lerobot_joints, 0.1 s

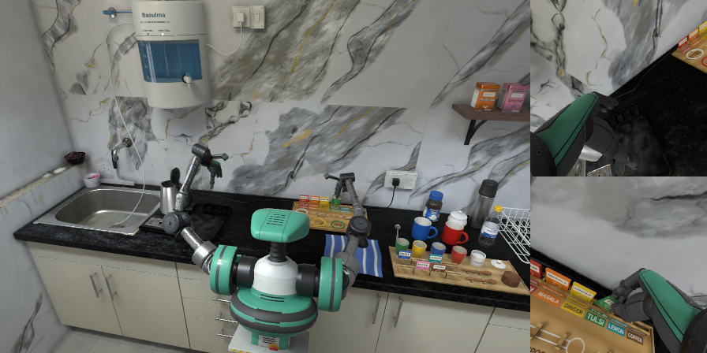R joints 125 24 -85 38 83 -64 19, 817 -234 100, 10 12 -99, 99 -5 10, 1, tips 15 39 125, 24 54 126, 7 55 126, -10 42 57, -22 41 53. L joints 143 61 -60 85 85 -116 22, 491 365 308, 0 0 -100, -100 0 0, 96, tips 15 12 123, 21 -106 124, 4 -106 125, -13 -107 122, -28 -104 102. Torso joints 86. Base. Camera -797 -144 1010, 88 18 -45, 20 -98 -1
{"right_j1.pos": 124.9, "right_j2.pos": 24.0, "right_j3.pos": -84.8, "right_j4.pos": 37.5, "right_j5.pos": 82.7, "right_j6.pos": -64.2, "right_j7.pos": 19.3, "right_grip.pos": 1, "right_thumb_x.pos": 15.1, "right_thumb_y.pos": 38.7, "right_thumb_z.pos": 124.8, "right_index_x.pos": 24.4, "right_index_y.pos": 53.8, "right_index_z.pos": 125.5, "right_middle_x.pos": 6.7, "right_middle_y.pos": 55.3, "right_middle_z.pos": 126.1, "right_ring_x.pos": -9.9, "right_ring_y.pos": 42.2, "right_ring_z.pos": 57.2, "right_little_x.pos": -21.8, "right_little_y.pos": 40.7, "right_little_z.pos": 52.5, "left_j1.pos": 143.5, "left_j2.pos": 60.9, "left_j3.pos": -59.9, "left_j4.pos": 84.6, "left_j5.pos": 84.9, "left_j6.pos": -115.8, "left_j7.pos": 22.0, "left_grip.pos": 100, "left_thumb_x.pos": 15.1, "left_thumb_y.pos": 12.0, "left_thumb_z.pos": 123.1, "left_index_x.pos": 21.1, "left_index_y.pos": -105.7, "left_index_z.pos": 124.2, "left_middle_x.pos": 4.0, "left_middle_y.pos": -106.2, "left_middle_z.pos": 125.3, "left_ring_x.pos": -12.5, "left_ring_y.pos": -106.9, "left_ring_z.pos": 121.5, "left_little_x.pos": -28.1, "left_little_y.pos": -104.4, "left_little_z.pos": 102.2, "t1.pos": 86.2, "forward.pos": 0.0, "left.pos": 0.0, "turn_left.pos": 0.0}

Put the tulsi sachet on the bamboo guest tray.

{"right_j1.pos": 125.3, "right_j2.pos": 23.6, "right_j3.pos": -89.0, "right_j4.pos": 38.7, "right_j5.pos": 82.4, "right_j6.pos": -63.3, "right_j7.pos": 20.9, "right_grip.pos": 0, "right_thumb_x.pos": 16.8, "right_thumb_y.pos": 47.3, "right_thumb_z.pos": 122.4, "right_index_x.pos": 23.1, "right_index_y.pos": 48.9, "right_index_z.pos": 123.7, "right_middle_x.pos": 5.9, "right_middle_y.pos": 51.9, "right_middle_z.pos": 123.9, "right_ring_x.pos": -10.0, "right_ring_y.pos": 41.5, "right_ring_z.pos": 57.8, "right_little_x.pos": -21.5, "right_little_y.pos": 40.7, "right_little_z.pos": 52.5, "left_j1.pos": 142.9, "left_j2.pos": 61.3, "left_j3.pos": -60.0, "left_j4.pos": 85.1, "left_j5.pos": 85.1, "left_j6.pos": -115.3, "left_j7.pos": 22.1, "left_grip.pos": 100, "left_thumb_x.pos": 15.1, "left_thumb_y.pos": 12.0, "left_thumb_z.pos": 123.1, "left_index_x.pos": 21.1, "left_index_y.pos": -105.7, "left_index_z.pos": 124.2, "left_middle_x.pos": 4.0, "left_middle_y.pos": -106.2, "left_middle_z.pos": 125.3, "left_ring_x.pos": -12.5, "left_ring_y.pos": -106.9, "left_ring_z.pos": 121.5, "left_little_x.pos": -28.1, "left_little_y.pos": -104.4, "left_little_z.pos": 102.2, "t1.pos": 88.5, "forward.pos": 0.0, "left.pos": 0.1, "turn_left.pos": 0.0}
